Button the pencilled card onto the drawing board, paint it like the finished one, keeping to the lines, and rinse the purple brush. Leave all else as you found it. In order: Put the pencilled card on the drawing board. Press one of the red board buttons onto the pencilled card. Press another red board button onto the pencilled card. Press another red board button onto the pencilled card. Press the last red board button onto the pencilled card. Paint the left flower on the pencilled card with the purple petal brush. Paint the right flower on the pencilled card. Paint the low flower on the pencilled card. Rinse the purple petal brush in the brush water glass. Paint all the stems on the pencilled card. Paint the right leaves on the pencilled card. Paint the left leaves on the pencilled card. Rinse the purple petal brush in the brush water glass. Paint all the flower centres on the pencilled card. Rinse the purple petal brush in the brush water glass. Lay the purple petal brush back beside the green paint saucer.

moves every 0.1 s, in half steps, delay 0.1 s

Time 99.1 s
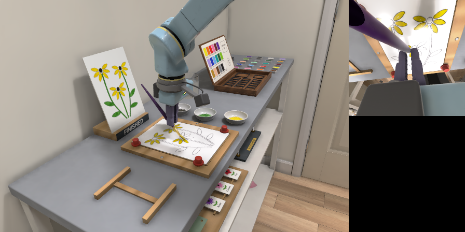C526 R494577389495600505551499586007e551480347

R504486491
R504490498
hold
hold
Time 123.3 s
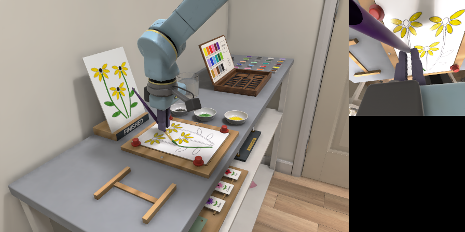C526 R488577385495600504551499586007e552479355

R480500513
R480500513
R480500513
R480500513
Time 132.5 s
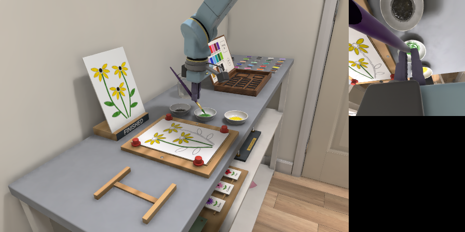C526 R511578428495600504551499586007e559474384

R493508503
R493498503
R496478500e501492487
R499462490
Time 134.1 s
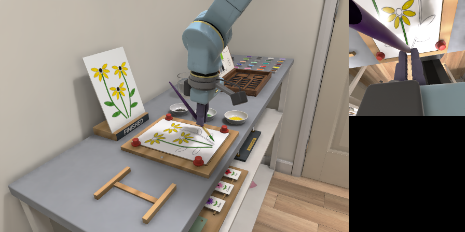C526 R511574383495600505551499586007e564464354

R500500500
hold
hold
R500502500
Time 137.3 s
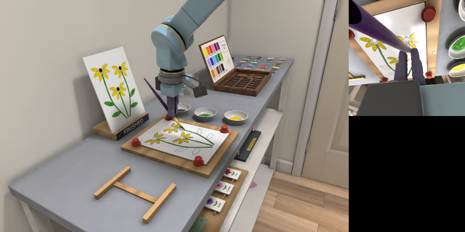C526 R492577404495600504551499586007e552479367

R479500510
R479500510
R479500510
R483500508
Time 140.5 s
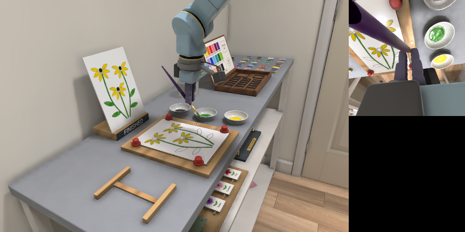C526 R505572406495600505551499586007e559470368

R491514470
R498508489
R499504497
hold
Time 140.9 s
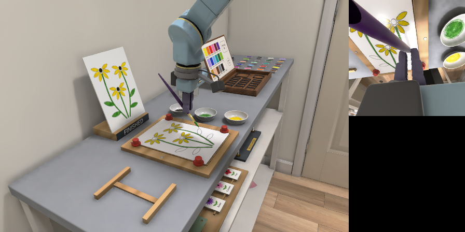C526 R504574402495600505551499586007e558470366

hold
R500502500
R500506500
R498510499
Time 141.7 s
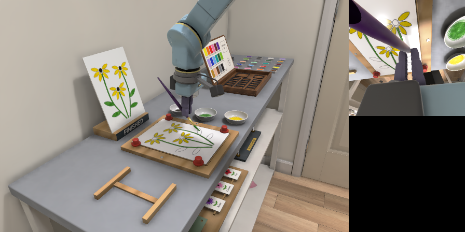C526 R503576401495600504551499586007e557472365

R503500481
R500500481
R497500486
R500500500
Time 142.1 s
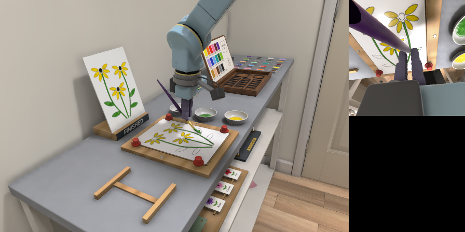C526 R503577397495600505551499586007e557471363

R508500513
R511500519
R507500522
R501500520
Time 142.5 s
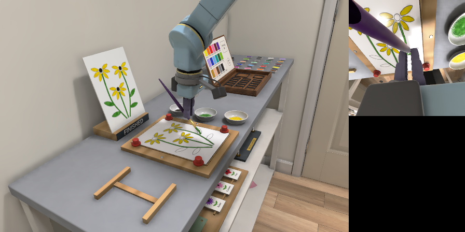C526 R504576400495600504551499586007e558471364

R498500518
R495500518
R494500517
R492500505
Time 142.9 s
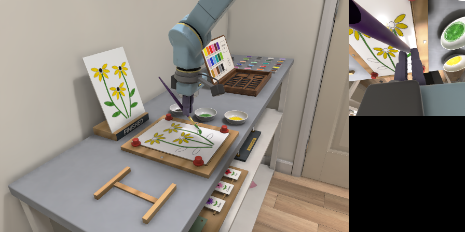C526 R504576404495600504551499586007e557472367

R494500491
R494500484
R492500483
R494502480
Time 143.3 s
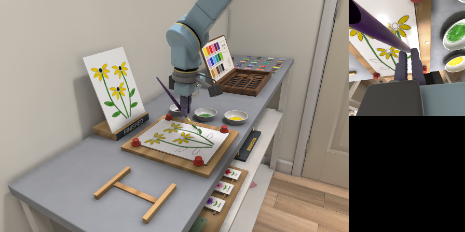C526 R502576401495600505551499586007e557472366

R497502479
R503500481
R506498483
R509492489
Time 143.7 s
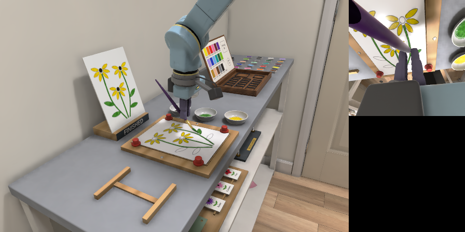C526 R502577398495600505551499586007e557472364

R513488494
R536490492e519478489
R553496489
R535504490
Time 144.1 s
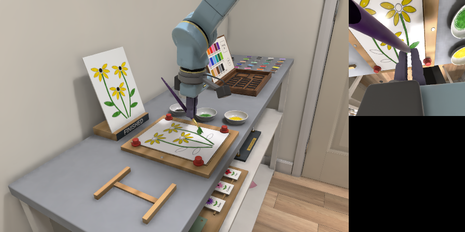C526 R508575396495600505551499586007e560469362

R509510494
R491510492
R488506490
R488504485
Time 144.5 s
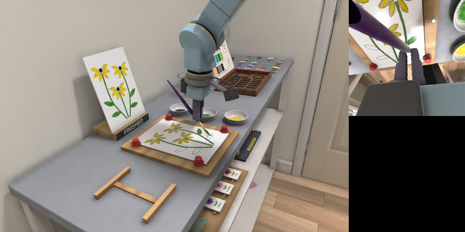C526 R509576394495600505551499586007e560468361

R489502483
R489498483
R492500487
R501500498
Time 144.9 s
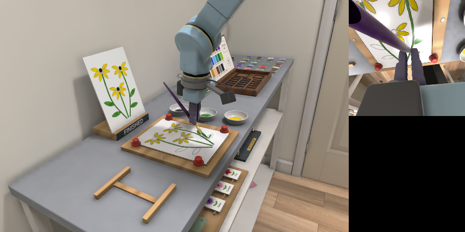C526 R507576391495600505551499586007e560468359

R511500509
R515500514
R513500513
R510500514
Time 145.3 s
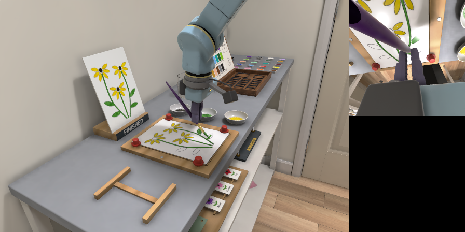C526 R509577392495600504551499586007e560468360

R511500517
R510500521
R505500522
R499500509
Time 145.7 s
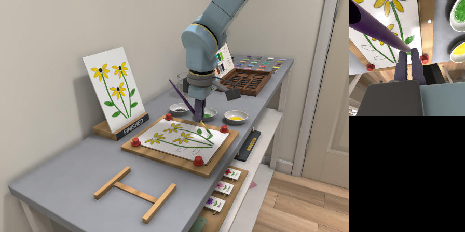C526 R511576396495600504551499586007e561467362

R494500494
R487500487
R483500486
R483500482
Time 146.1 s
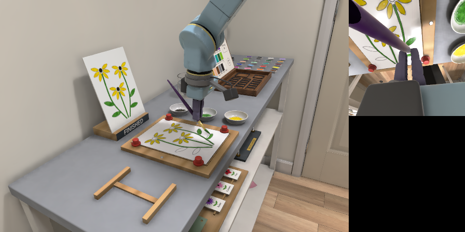C526 R509576395495600505551499586007e561468362

R487500480
R491500480
R495500485
R502494489
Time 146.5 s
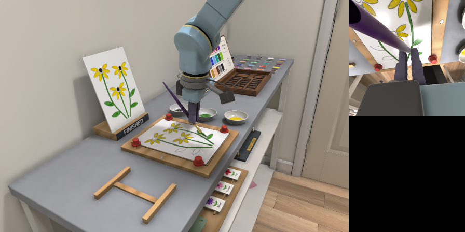C526 R507576391495600505551499586007e560469360

R508488495
R506490499
R503496499
hold
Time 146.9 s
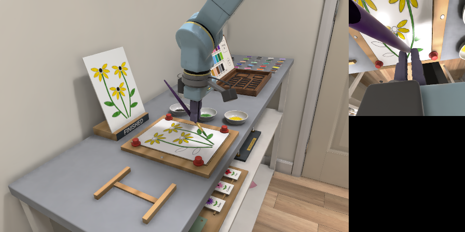C526 R508575390495600505551499586007e561467359

hold
R501492513
R502484530
R507480559
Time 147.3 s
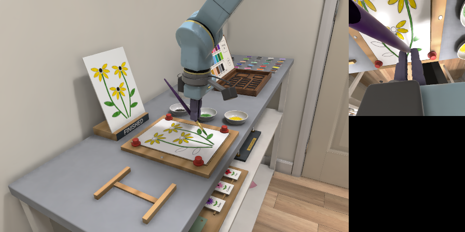C526 R508573393495600505551499586007e562466360

R509480585
R511486605
R511494612
R512508606e490522563
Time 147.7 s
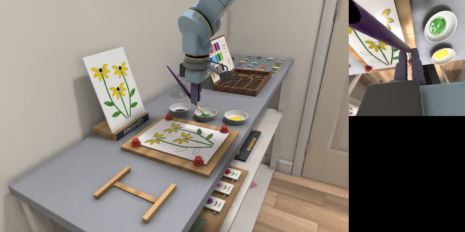C526 R510570414495600504551499586007e562467373

R512520591
R507532559
R502538530
R495532511
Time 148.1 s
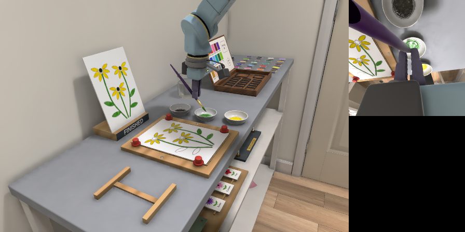C526 R511576428495600504551499586007e559473383

R495522504
R495510504
R496500502
R496482500
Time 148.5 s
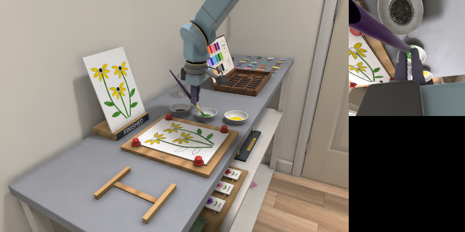C526 R510579429495600504551499586007e558475384

R495464492
R494458470
R490462441
R483476413
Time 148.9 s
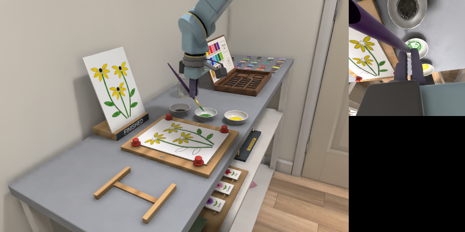C526 R509571422494600504551499586007e560470378

R476490394
R472500384
R472502384
R473504387e496502426
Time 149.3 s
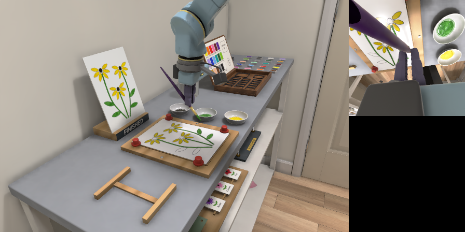C526 R505570401495600505551499586007e561468367

R473510394
R476514408
R482514431
R489512457
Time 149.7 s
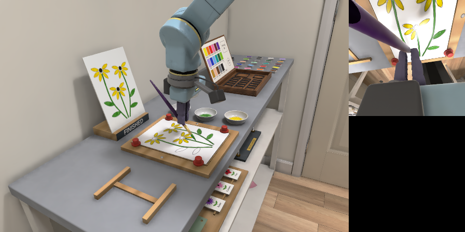C526 R500572380495600505551499586007e559469352

R495510475
R498506489
R499502497
hold
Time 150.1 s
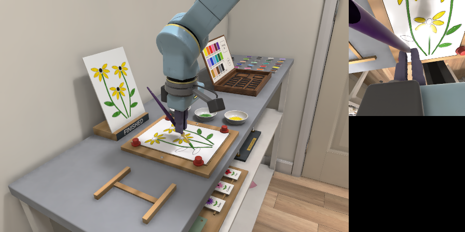C526 R499574375495600505551499586007e559471349

hold
R500504500
R500506500
R499510502
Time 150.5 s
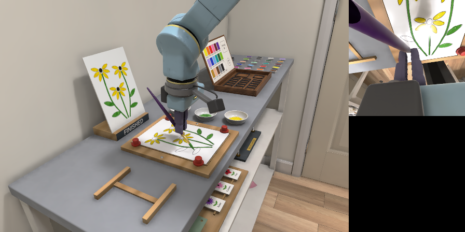C526 R499574375495600505551499586007e559471349

R500510504
R502508511
R506506516
R508504517
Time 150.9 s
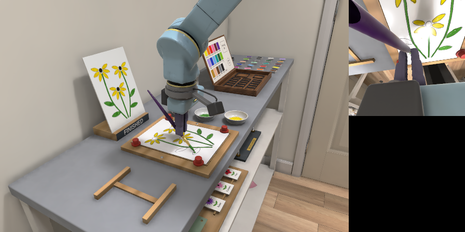C526 R499576377495600505551499586007e558472350

R510500514
R512500515
R508500513
R500500500
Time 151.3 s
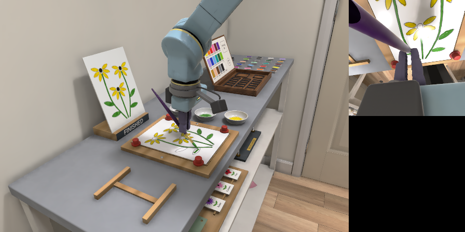C526 R501577381495600504551499586007e558471352

R495500485
R494500480
R493500481
R491500485
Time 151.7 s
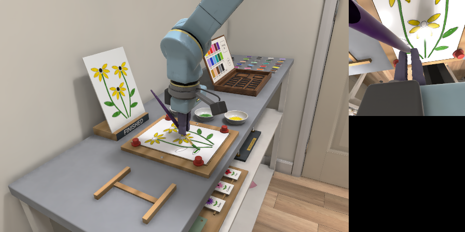C526 R500576377495600505551499586007e558471350

R488500485
R485500486
R484500487
R491500499
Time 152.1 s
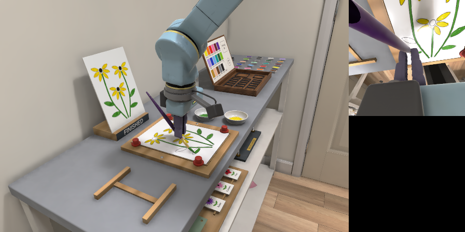C526 R498576374495600505551499586007e557472349

R502500511
R507500519
R506500520
R509500520
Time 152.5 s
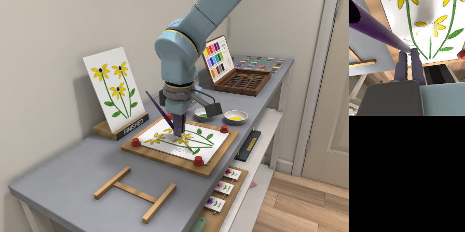C526 R498576377495600505551499586007e557472350

R512500518
R514500516
R512500510
R510494499
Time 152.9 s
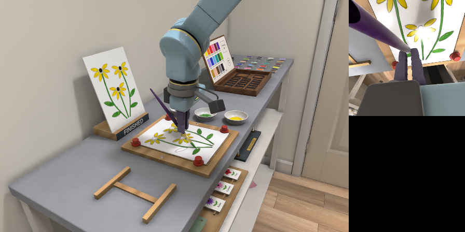C526 R500577381495600504551499586007e558471353

R503488492
R471490498
R440496504
R449506505
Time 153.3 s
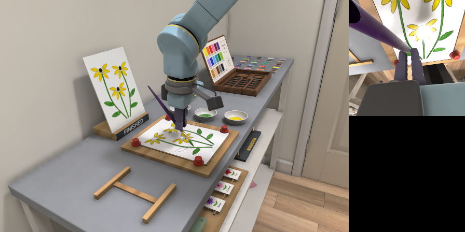C526 R495575380495600505551499586007e556473352

R476510501
R488508497
R485506493
R482502491
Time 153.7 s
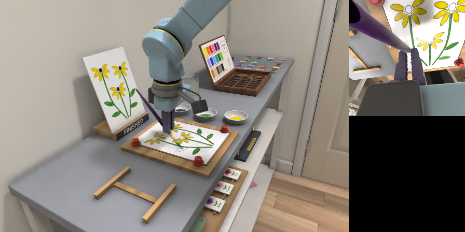C526 R491576380495600505551499586007e554476353

R480500490e492514487
R483502489
R487502491
R497500505
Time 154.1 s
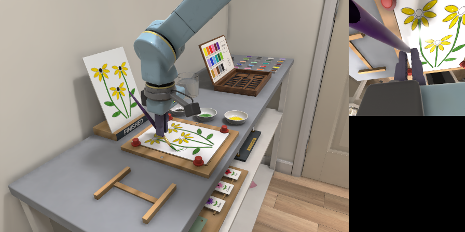C526 R487577377495600505551499586007e552479350

R507500514
R514500516
R511498512
R514500511
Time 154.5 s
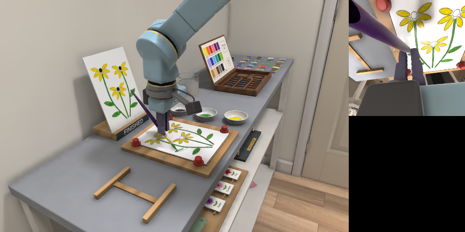C526 R488577380495600504551499586007e552479352

R518500512
R522500507
R521500497
R508500491
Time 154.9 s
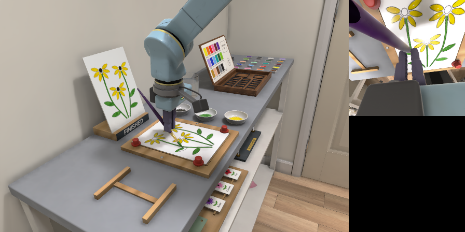C526 R493577382495600504551499586007e554476353

R496500488
R489500488
R484500487
R483500489
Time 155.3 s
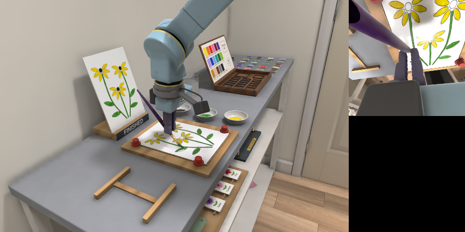C526 R491576379495600505551499586007e554477351

R481500492
R483500496
R487500499
R493494500
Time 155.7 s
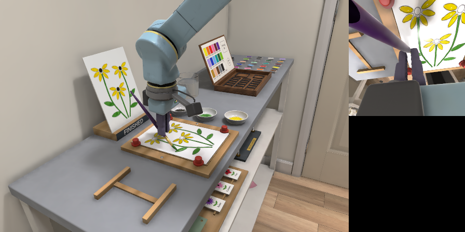C526 R488577378495600505551499586007e552478351

R500488500
R503490499
R501496498
hold
